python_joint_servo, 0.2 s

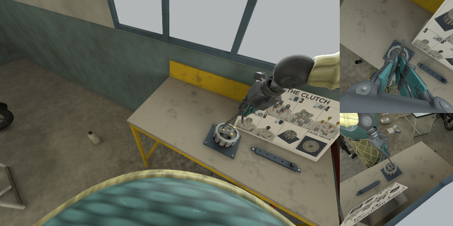R joints 149 54 32 137 -83 -53 -106, 554 -228 281, 25 13 -96, -8 -99 -15, 8. Torso joints 735. Base. Camera 126 11 728, 63 10 -77, 16 -99 0
arm.servo_j([2.600, 0.948, 0.563, 2.397, -1.451, -0.925, -1.850])
arm.gripper.move(0.008)
torso.move(0.735)
base.move(0.000, 0.000, 0.000)

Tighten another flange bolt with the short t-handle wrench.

arm.servo_j([2.588, 0.926, 0.572, 2.379, -1.424, -0.933, -1.907])
arm.gripper.move(0.000)
